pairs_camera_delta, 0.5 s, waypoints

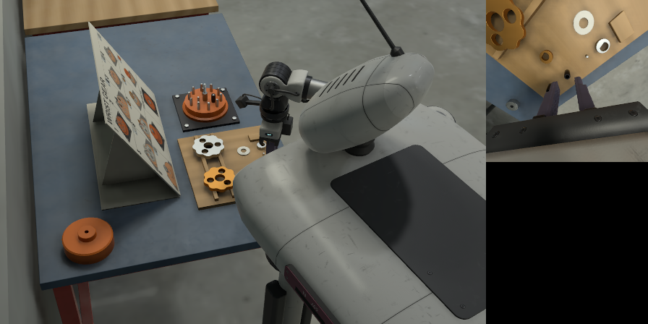R 72 -23 1700, -1 73 68, 23 -66 72, 28. Base. Camera 1208, 2 -73 -68

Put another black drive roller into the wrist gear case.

position x=-4 y=+21 z=+23 rotation rx=+0.1 ry=-0.5 rz=+0.5 | base forward=+0 left=+0 turn_left=+0.0
